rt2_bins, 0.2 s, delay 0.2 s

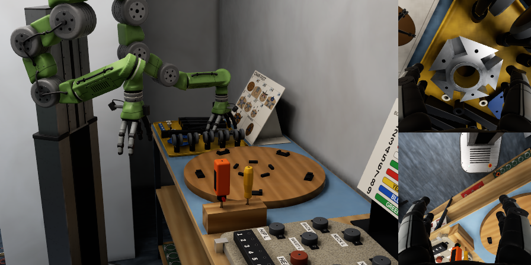R 266 -180 231, 0 0 -100, 0 100 0, 126, tips 18 -74 147, 18 74 147, -18 74 147, -18 -74 147. L 342 559 48, 0 0 -100, -38 -92 0, 126, tips 18 84 141, 18 -83 141, -18 -83 141, -18 83 141. Base. Camera 966 -1565 782, -31 90 -32, 95 32 -1

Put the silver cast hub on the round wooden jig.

0 128 128 128 128 128 128 0 128 128 128 128 128 128 128 128 128 128 128 128 128 128 127 128 128 128 0 128 128 128 128 128 128 128 128 128 128 128 128 128 128 128
